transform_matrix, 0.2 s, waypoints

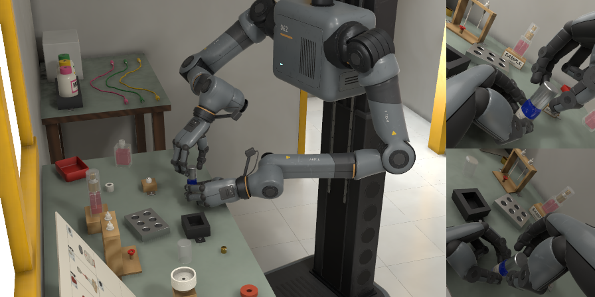R 489 16 94, 0 -2 -100, 98 19 0, 33, tips 17 22 123, 26 71 124, 6 72 125, -13 40 66. L 491 25 35, 24 -91 -33, -97 -25 -1, 19, tips 16 -26 123, 25 -62 125, 6 -61 124, -14 -43 56. Base. Camera 1180 1387 884, -45 -78 -43, -86 51 -1
right matrix: -0.187 0.982 0.000 0.489 0.982 0.187 -0.016 0.016 -0.016 -0.003 -1.000 0.094; gripper: 0.033; thumb: 0.017 0.022 0.123; index: 0.026 0.071 0.124; middle: 0.006 0.072 0.125; ring: -0.013 0.040 0.066
left matrix: 0.074 -0.967 0.244 0.491 -0.317 -0.255 -0.914 0.025 0.946 -0.010 -0.325 0.035; gripper: 0.019; thumb: 0.016 -0.026 0.123; index: 0.025 -0.062 0.125; middle: 0.006 -0.061 0.124; ring: -0.014 -0.043 0.056
base: 0.000 0.000 0.000

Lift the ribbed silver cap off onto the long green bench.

right matrix: -0.202 0.979 -0.004 0.490 0.979 0.202 -0.020 0.016 -0.019 -0.008 -1.000 0.094; index: 0.025 0.071 0.124; middle: 0.006 0.071 0.125
left matrix: 0.083 -0.967 0.241 0.491 -0.330 -0.255 -0.909 0.025 0.940 -0.005 -0.340 0.031; gripper: 0.004; thumb: 0.023 -0.071 0.101; index: 0.023 -0.035 0.111; middle: 0.006 -0.040 0.113; ring: -0.013 -0.042 0.056
base: 0.000 0.000 0.001
